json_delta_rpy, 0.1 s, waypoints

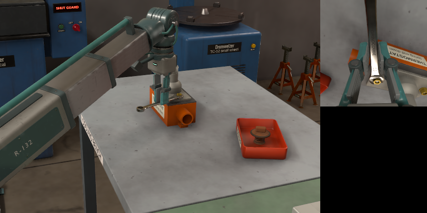R 632 388 102, 0 0 -100, -40 92 0, 14. Base. Camera 197 -816 635, 31 86 -40, 94 -33 2

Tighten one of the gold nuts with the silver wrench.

{"arm": {"position": {"x": -3.1, "y": 6.8, "z": 2.0}, "rotation": {"roll": 0.5, "pitch": 0.2, "yaw": -3.5}, "grip": 0.00}}
